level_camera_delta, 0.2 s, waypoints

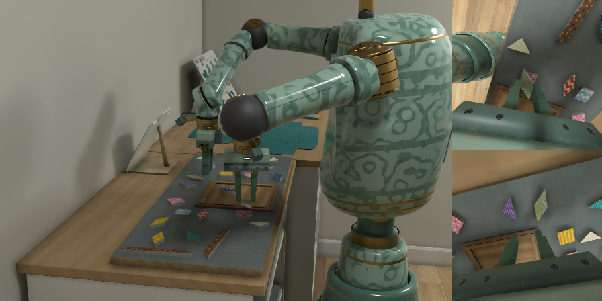R -49 523 1687, 0 100 0, 16 0 99, 35. L 54 521 1442, 0 100 -1, -100 0 -1, 25. Base. Camera 594, 0 27 96, 100 -1 0

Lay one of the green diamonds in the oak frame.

R479505527500499500500 L498502561501512500495 B500500500
